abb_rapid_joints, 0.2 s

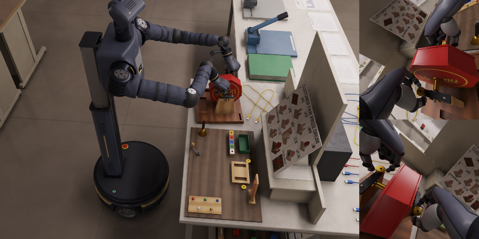R joints 76 1 -94 79 40 -80 88, 568 100 177, 0 -1 -100, 100 -4 0, 15, tips 15 25 124, 15 67 126, 7 45 63, -10 42 56, -22 42 50. L joints 46 42 -39 81 71 -67 -26, 616 255 178, -1 1 -100, -70 72 1, 16, tips 15 -26 124, 15 -67 125, 7 -45 63, -10 -43 56, -22 -42 51. Torso joints 756. Base. Camera 425 -1412 1535, -4 69 -73, 100 8 2
T_ROB_R: MoveAbsJ [75.9,0.5,-94.5,78.9,39.7,-80.1,87.6], vmax, fine, tool0;
T_ROB_R: g_MoveTo 15.3;
T_ROB_R: Set_thumb [15.4,25.3,124.3];
T_ROB_R: Set_index [15.4,66.7,125.5];
T_ROB_R: Set_middle [6.8,44.6,62.7];
T_ROB_R: Set_ring [-10.4,42.5,55.8];
T_ROB_R: Set_little [-22.0,41.8,50.4];
T_ROB_L: MoveAbsJ [45.8,41.6,-39.0,80.7,71.0,-67.1,-26.2], vmax, fine, tool0;
T_ROB_L: g_MoveTo 15.6;
T_ROB_L: Set_thumb [15.0,-25.6,124.4];
T_ROB_L: Set_index [15.3,-67.5,125.4];
T_ROB_L: Set_middle [6.7,-44.8,62.8];
T_ROB_L: Set_ring [-10.0,-42.6,55.9];
T_ROB_L: Set_little [-22.4,-42.1,50.9];
Set_torso [756.3];
Set_base [0.0,0.0,0.0];

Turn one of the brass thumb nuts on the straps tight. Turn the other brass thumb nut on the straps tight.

T_ROB_R: MoveAbsJ [77.1,7.3,-95.6,82.7,44.9,-62.0,64.4], vmax, fine, tool0;
T_ROB_R: g_MoveTo 16.9;
T_ROB_R: Set_thumb [15.5,25.0,124.3];
T_ROB_R: Set_index [15.4,67.9,125.5];
T_ROB_R: Set_middle [6.8,44.1,66.7];
T_ROB_R: Set_ring [-9.9,40.5,58.3];
T_ROB_R: Set_little [-21.4,39.8,52.4];
T_ROB_L: MoveAbsJ [38.2,38.3,-31.7,90.5,46.7,-69.7,6.0], vmax, fine, tool0;
T_ROB_L: g_MoveTo 15.8;
T_ROB_L: Set_thumb [15.1,-25.0,124.4];
T_ROB_L: Set_index [15.3,-67.8,125.4];
T_ROB_L: Set_middle [6.7,-43.3,68.8];
T_ROB_L: Set_ring [-10.0,-41.6,59.9];
T_ROB_L: Set_little [-21.9,-40.6,53.4];
Set_torso [757.9];
